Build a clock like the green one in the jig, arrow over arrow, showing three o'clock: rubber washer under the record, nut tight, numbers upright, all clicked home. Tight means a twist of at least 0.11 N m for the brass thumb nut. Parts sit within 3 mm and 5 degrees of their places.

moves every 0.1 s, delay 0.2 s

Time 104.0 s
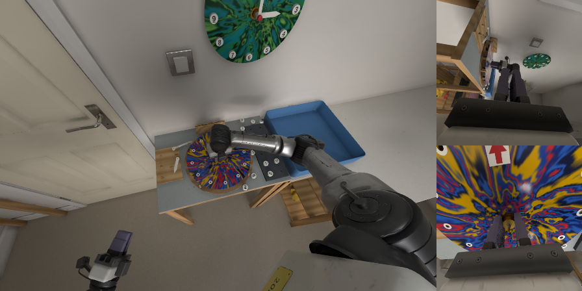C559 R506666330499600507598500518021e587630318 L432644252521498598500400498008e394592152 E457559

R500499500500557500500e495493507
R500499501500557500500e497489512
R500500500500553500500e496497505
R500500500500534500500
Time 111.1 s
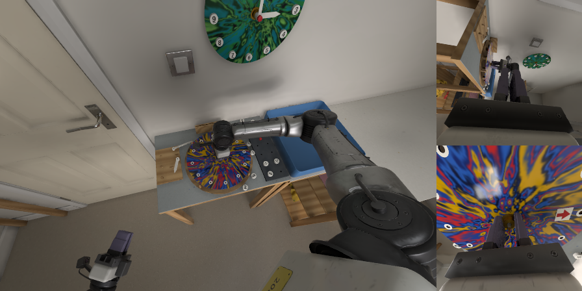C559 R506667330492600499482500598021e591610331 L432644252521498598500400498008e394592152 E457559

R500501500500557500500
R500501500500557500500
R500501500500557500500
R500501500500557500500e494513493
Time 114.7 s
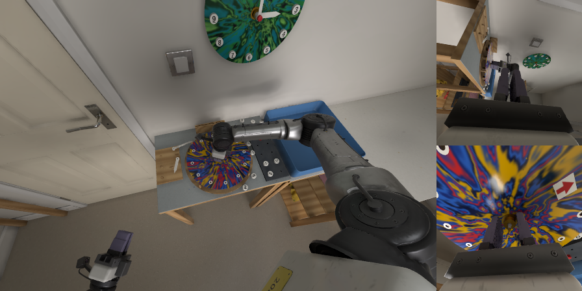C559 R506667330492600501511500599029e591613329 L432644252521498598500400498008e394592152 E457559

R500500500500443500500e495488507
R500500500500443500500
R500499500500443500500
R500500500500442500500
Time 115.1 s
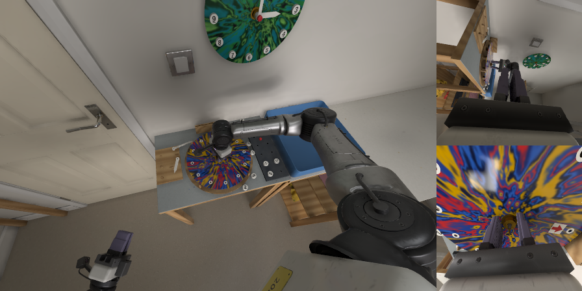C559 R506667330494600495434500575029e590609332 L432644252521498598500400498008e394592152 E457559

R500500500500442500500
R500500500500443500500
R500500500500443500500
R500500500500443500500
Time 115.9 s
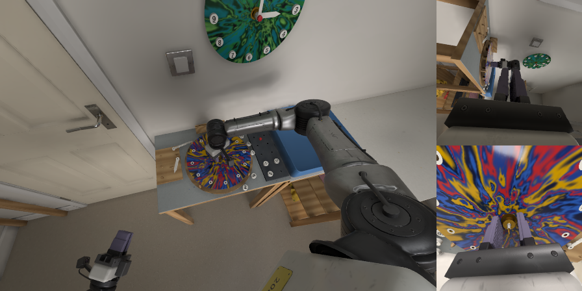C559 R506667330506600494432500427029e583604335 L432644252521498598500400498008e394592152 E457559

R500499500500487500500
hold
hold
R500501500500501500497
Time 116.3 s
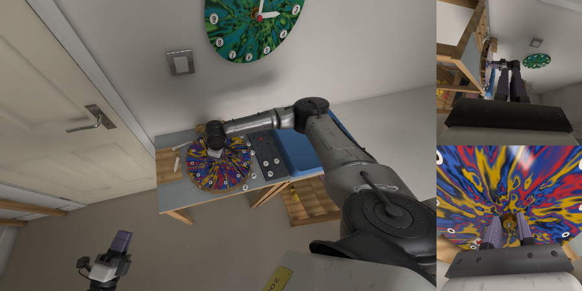C559 R506667330508600497468500405029e582602336 L432644252521498598500400498008e394592152 E457559

hold
hold
hold
R500500500500500500497
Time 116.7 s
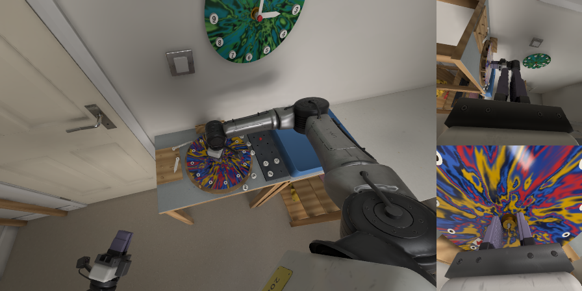C559 R506667330508600497467500406028e582602336 L432644252521498598500400498008e394592152 E457559

hold
R500500500500500500497
hold
R500499500500500500497
hold
R500500500500504500500
R500500500500523500497e501499500
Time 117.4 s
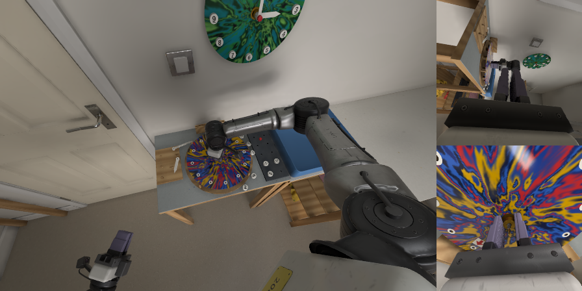C559 R506667330508600497467500406021e582602336 L432644252521498598500400498008e394592152 E457559

R500500500500544500500
R500500500500555500500
R500500500500557500500
R500500500500557500500
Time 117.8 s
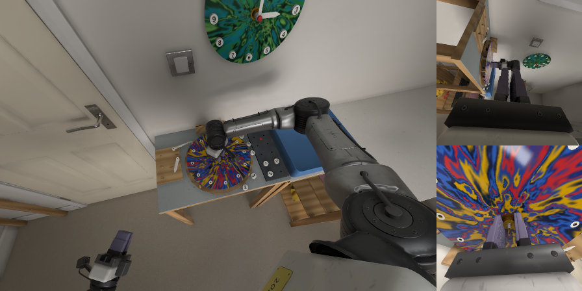C559 R506667330506600495438500421021e582602336 L432644252521498598500400498008e394592152 E457559

R500500500500557500500
R500500500500557500500
R500500500500558500500
R500500500500558500500
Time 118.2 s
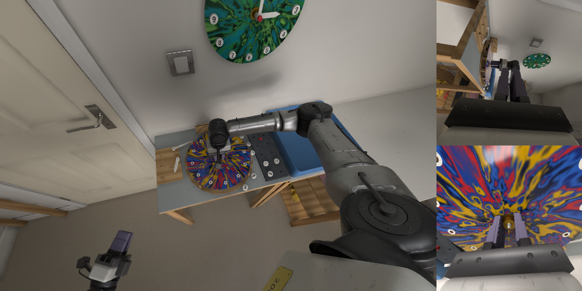C559 R506667330501600492400500492021e586605334 L432644252521498598500400498008e394592152 E457559

R500500500500557500500e506504497
R500500500500557500500
R500500500500557500500
R500500500500557500500
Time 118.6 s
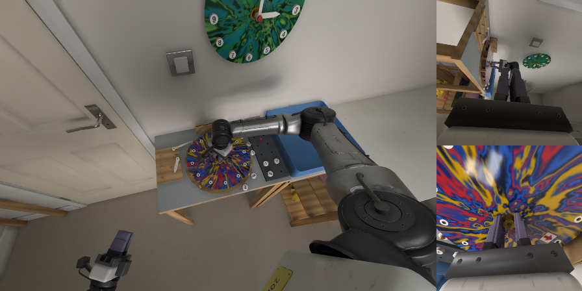C559 R506667330494600494428500569021e589608332 L432644252521498598500400498008e394592152 E457559

R500500500500558500500
R500500500500557500500
R500500500500557500500
R500500500500557500500
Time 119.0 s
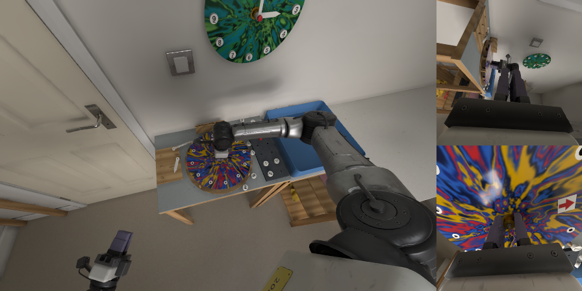C559 R506667330492600501503500600021e591612330 L432644252521498598500400498008e394592152 E457559

R500500500500558500500
R500500500500557500500e495512494
R500500500500557500500
R500500500500557500500
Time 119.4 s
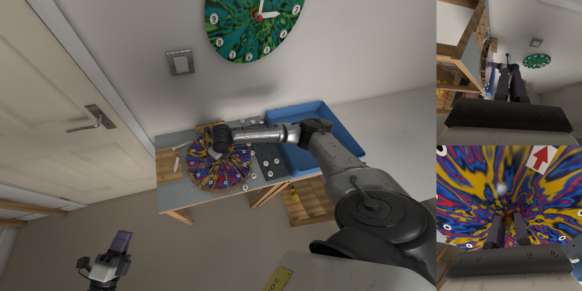C559 R506667330495600506577500564021e590617327 L432644252521498598500400498008e394592152 E457559

R500500500500558501500
R500500500500557501500
R500500500500557500500e492515490
R500500500500557500500
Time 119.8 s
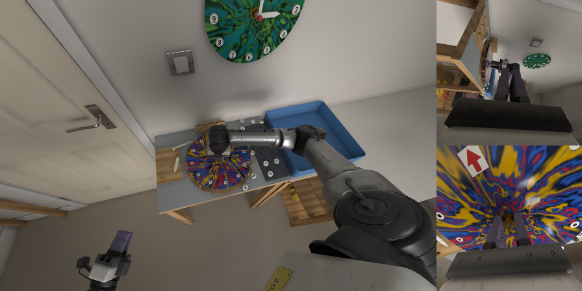C559 R506667330501600508599500486021e587624323 L432644252521498598500400498008e394592152 E457559

R500500500500554500500
R500500500500534500500
R500500500500513500500
hold
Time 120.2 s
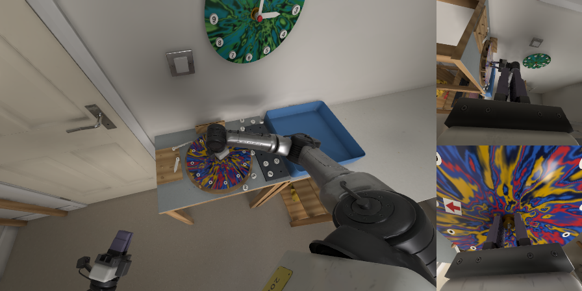C559 R506667330506600504557500418021e583631318 L432644252521498598500400498008e394592152 E457559

R500500500501500500497
hold
R500500500500499500500
hold
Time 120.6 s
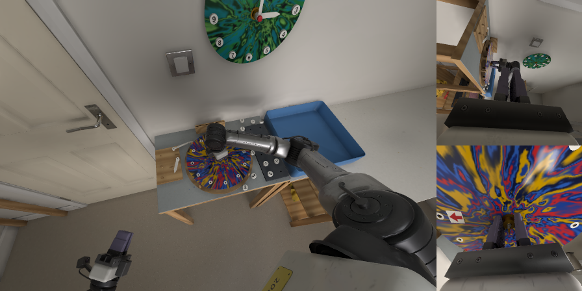C559 R506667330507600504547500412021e583632317 L432644252521498598500400498008e394592152 E457559

hold
R500500500500500500508
hold
hold
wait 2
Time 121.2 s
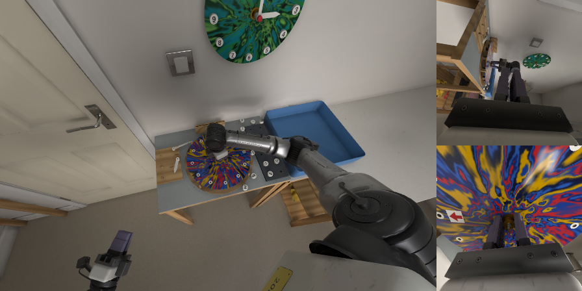C559 R506667330507600504548500412021e583632318 L432644252521498598500400498008e394592152 E457559

hold
R500500500500496500500
R500500500500477500500
R500500500500456500500
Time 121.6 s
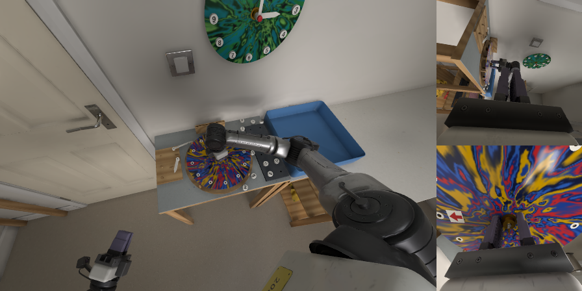C559 R506667330507600504548500412029e583632318 L432644252521498598500400498008e394592152 E457559

R500500501500445500500e509480515
R500500501500443500500
R500499500500443500500
R500500499500443500500
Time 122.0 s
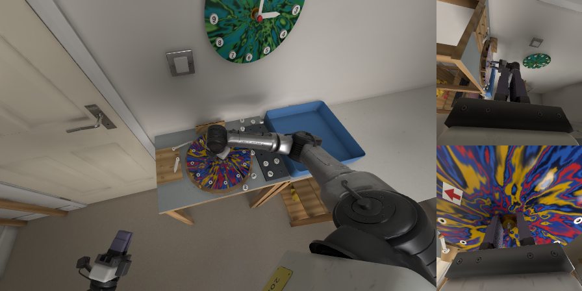C559 R506667330504600507586500449029e585627321 L432644252521498598500400498008e394592152 E457559

R500500500500443500500
R500500500500443499500
R500500500500443499500
R500500500499442500500
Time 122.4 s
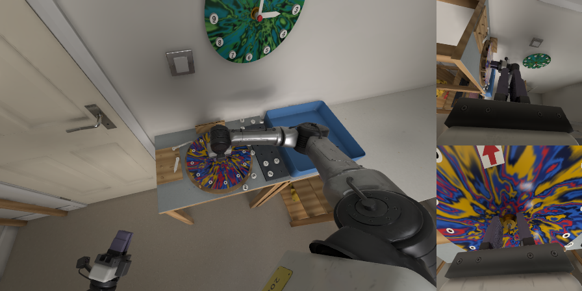C559 R506667330497600508595500530029e589620326 L432644252521498598500400498008e394592152 E457559

R500500500499443500500
R500499500500443500500
R500500500500443500500e500486507
R500500500500443500500
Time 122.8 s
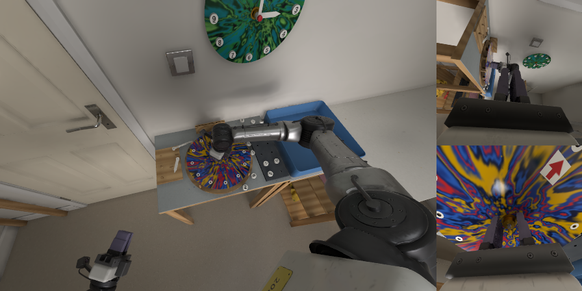C559 R506667330493600503542500591029e590614329 L432644252521498598500400498008e394592152 E457559

R500500500500443500500
R500500500500442500500
R500500500500443500500
R500500500500443500500
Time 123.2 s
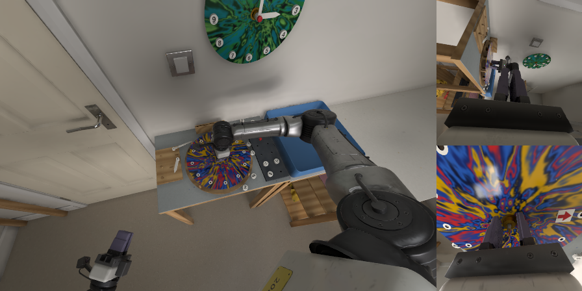C559 R506667330493600497461500592029e590609331 L432645252521498598500400498008e394592152 E457559

R500500500500442500500
R500500499500442500500
R500500500500443500500
R500500500500443500500
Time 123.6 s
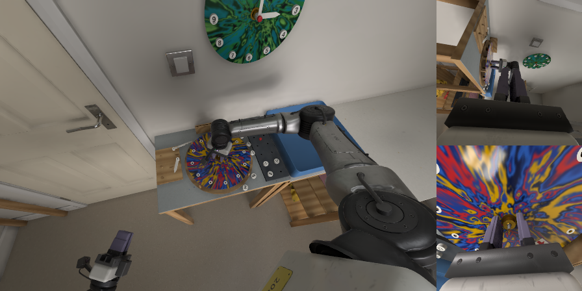C559 R506667330497600492405500532029e587607333 L432645252521498598500400498008e394592152 E457559

R500499500500443500500e491490506
R500500500500443500500
R500500500500443500500
R500500500500447500500
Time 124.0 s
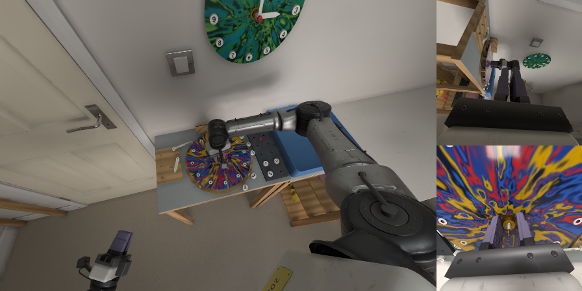C559 R506667330504600493413500451029e584604335 L432644252521498598500400498008e394592152 E457559

R500500500500466500500
R500500500500487500500
hold
hold
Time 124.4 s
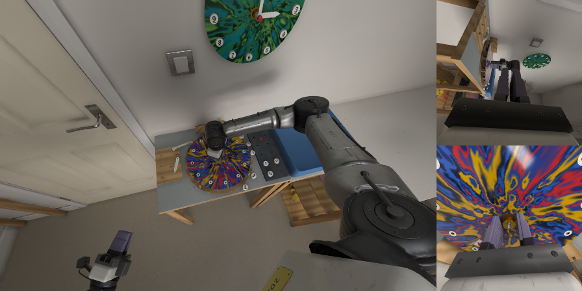C559 R506667330507600497465500406029e581601336 L432644252521498598500400498008e394592152 E457559

R500500500500500500497
hold
hold
R500500500500500500497
R500500500500500500497
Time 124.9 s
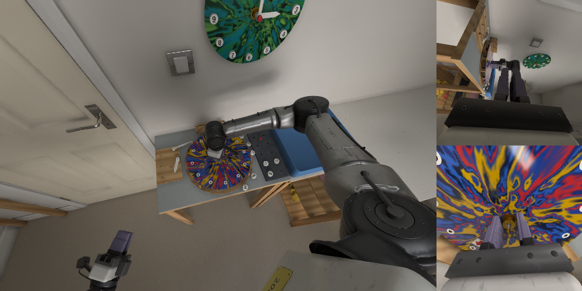C559 R506667330507600498467500406026e581601336 L432644252521498598500400498008e394592152 E457559

hold
R500500500500500500497
hold
R500500500500500500497
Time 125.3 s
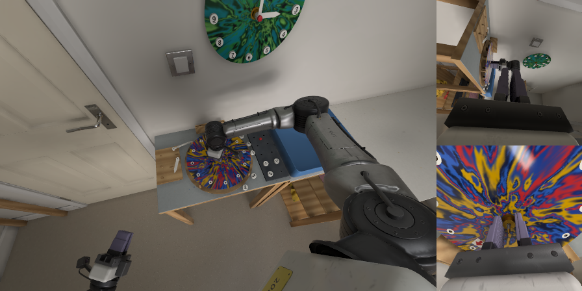C559 R506667330507600498467500405021e581601336 L432644252521498598500400498008e394592152 E457559

hold
R500500500500513500500
R500500500500535500497
R500500500500551500500
R500500500500556500497
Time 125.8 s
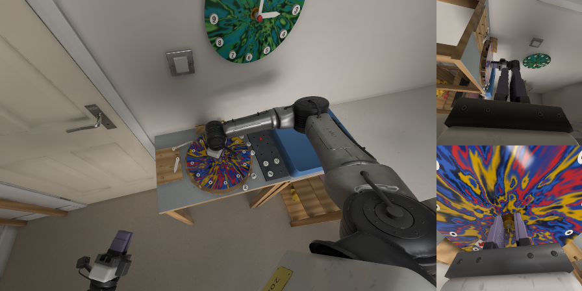C559 R506667330507600497455500411020e582601336 L432644252521498598500400498008e394592152 E457559

R500500500500557500500
R500500500500558500500
R500500500500557500500
R500500500500557500500e508503497
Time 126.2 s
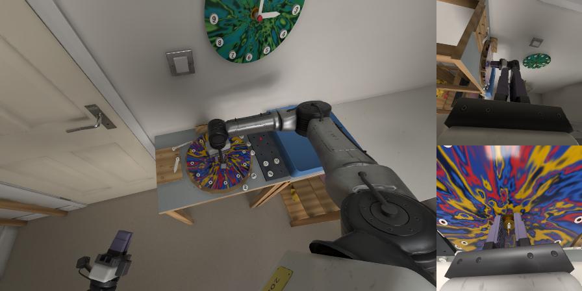C559 R506667330502600492404500472020e584604335 L432644252521498598500400498008e394592152 E457559

R500500500500557500500
R500500500500557500500
R500500500500557500500
R500500500500558500500
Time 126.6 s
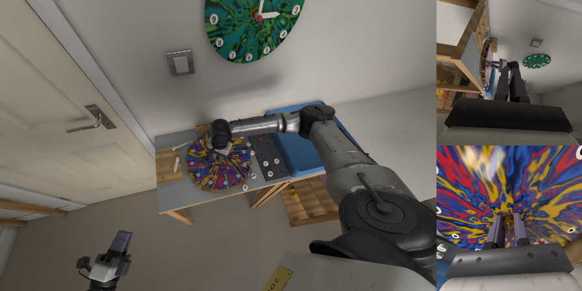C559 R506667330496600493415500552020e588606333 L432644252521498598500400498008e394592152 E457559

R500500500500558500500
R500500500500557500500
R500500500500557500500
R500500500500557500500
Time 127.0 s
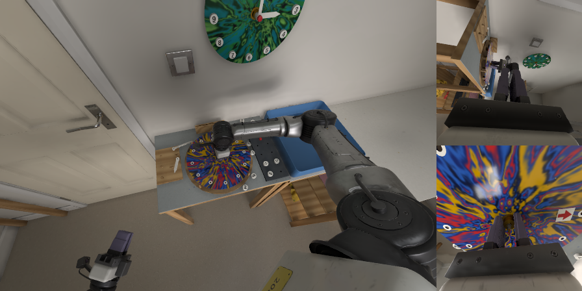C559 R506667330492600499482500598020e590610331 L432644252521498598500400498008e394592152 E457559

R500500500500558500500e498510495
R500500500500558500500
R500500500500557500500
R500500500500557500500
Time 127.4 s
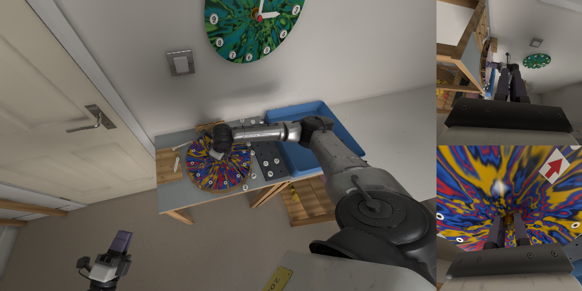C559 R506667330494600505561500579020e590615328 L432644252521498598500400498008e394592152 E457559

R500500500500558500500
R500500500500557500500
R500500500500557500500e493514492
R500500500500557500500
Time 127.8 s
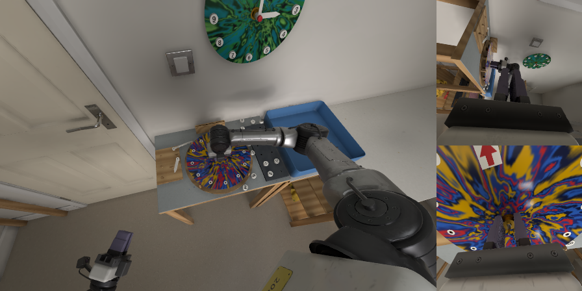C559 R506667330500600508600500507020e588621325 L432644252521498598500400498008e394592152 E457559

R500500500501557500500
R501500500501557500500
R500500500500545500500
R500500500500523500500
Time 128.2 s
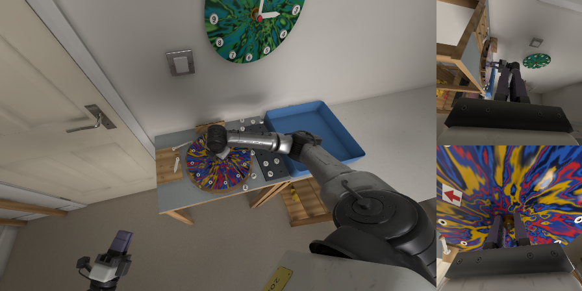C559 R506667330506600506572500431020e585628321 L432644252521498598500400498008e394592152 E457559

hold
hold
R500500500500499500509
hold
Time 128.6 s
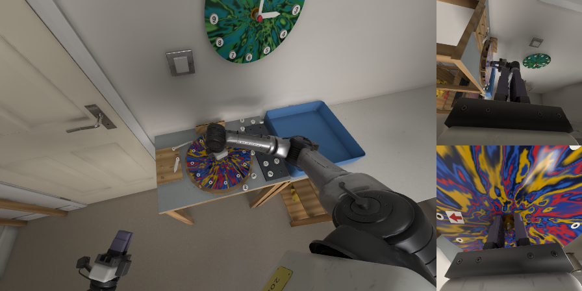C559 R506667330507600504548500412020e583632318 L432644252521498598500400498008e394592152 E457559

hold
hold
hold
hold
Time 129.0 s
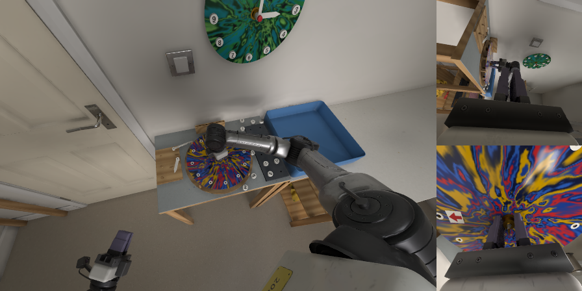C559 R506667330507600504548500412025e583632318 L432644252521498598500400498008e394592152 E457559

R500500500500496500500
R500500500500476500500e504490508
R500500501500455500500
R501500501500444500500
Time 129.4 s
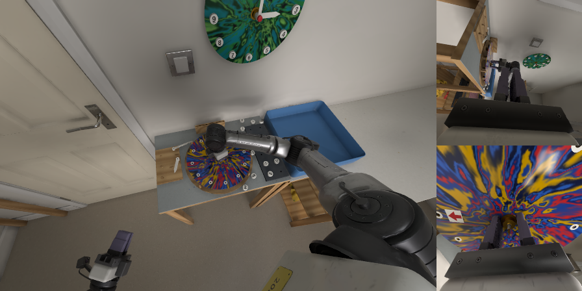C559 R506668330507600504553500415029e583632318 L432644252521498598500400498008e394592152 E457559

R500500500500441500500
R500500499500440500500
R500500500500441500500
R500500501500441500500e507481511
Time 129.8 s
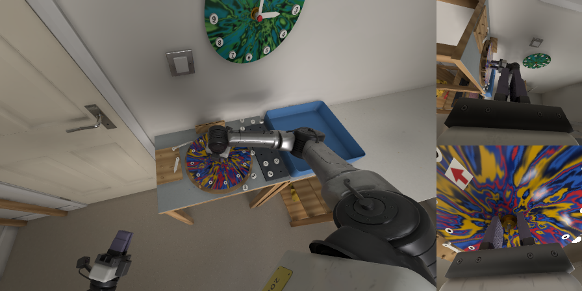C559 R506668330501600508598500481029e586625323 L432644252521498598500400498008e394592152 E457559

R500500500500441499500
R500499500500441499500
R500500500499441500500
R500500500499441500500
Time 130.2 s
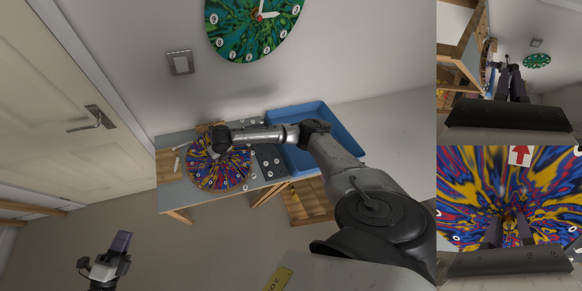C559 R506667330495600507578499562029e589617327 L432644252521498598500400498008e394592152 E457559

R500500500500442500500
R499499500500441500500
R500500500500441500500
R500500500500441500500
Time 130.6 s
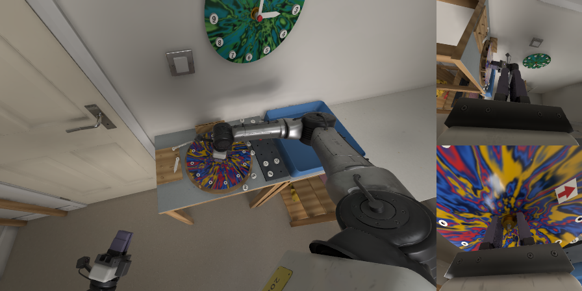C559 R506667330492600500504500600029e591612330 L432644252521498598500400498008e394592152 E457559

R500500500500441500500
R500500500500441500500e493490506
R500500500500441500500
R500499500500441500500
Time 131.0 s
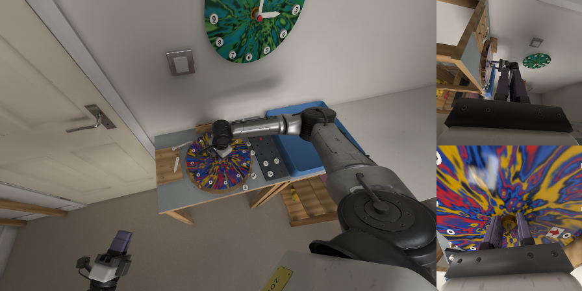C559 R506667330495600494427500568029e589608332 L432644252521498598500400498008e394592152 E457559

R500500499500440500500
R500500499500440500500
R500500500500441500500
R500500501500441500500
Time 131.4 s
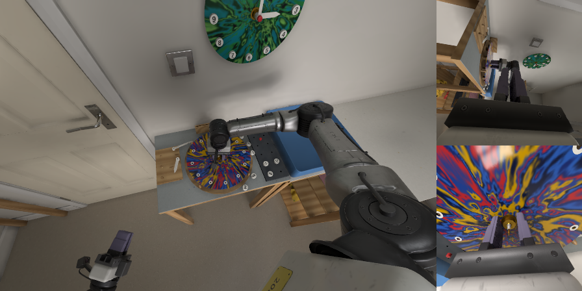C559 R506668330501600492401500488029e586605334 L432644252521498598500400498008e394592152 E457559

R500500500500445500500
R500500500500465500500
R500500500500487500500
hold
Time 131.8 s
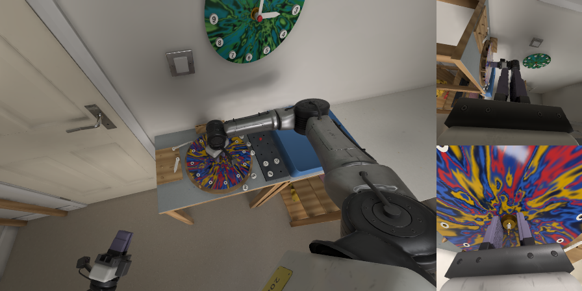C559 R506668330506600495440500420029e583603336 L432644252521498598500400498008e394592152 E457559

hold
R500500500500500500497
hold
hold
R500500500500501500497
